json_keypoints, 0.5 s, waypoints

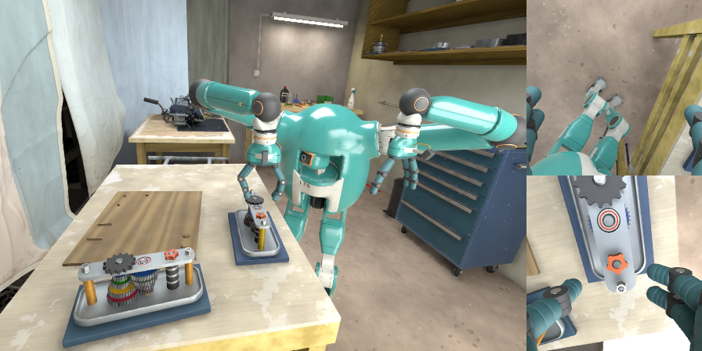R 504 -119 182, 1 1 -100, -37 93 1, 60, tips 0 -39 146, 12 38 147, -12 38 147. L 358 231 218, 0 0 -100, 69 -73 0, 126, tips 0 75 145, 12 -74 147, -12 -74 147. Base. Camera 1170 75 503, -90 -26 -36, -30 95 7
{"right": {"points": [502.8, -120.2, 302.2, 518.7, -155.8, 181.9, 489.4, -81.7, 182.5], "thumb": [0.0, -38.8, 145.6], "index": [11.5, 37.8, 146.8], "middle": [-11.5, 38.2, 146.8]}, "left": {"points": [358.2, 230.1, 337.7, 408.3, 177.5, 217.4, 308.1, 283.8, 217.9], "thumb": [0.0, 75.1, 145.4], "index": [11.5, -74.1, 146.5], "middle": [-11.5, -74.1, 146.5]}, "base": [0.0, 0.0, 0.000]}

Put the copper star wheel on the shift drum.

{"right": {"points": [502.9, -119.0, 338.7, 519.1, -155.8, 218.7, 489.5, -81.0, 218.7], "thumb": [0.0, -39.2, 145.2], "index": [11.5, 37.9, 147.0], "middle": [-11.5, 38.0, 146.8]}, "left": {"points": [358.3, 230.1, 337.5, 408.4, 177.6, 217.3, 308.1, 283.8, 217.8]}}
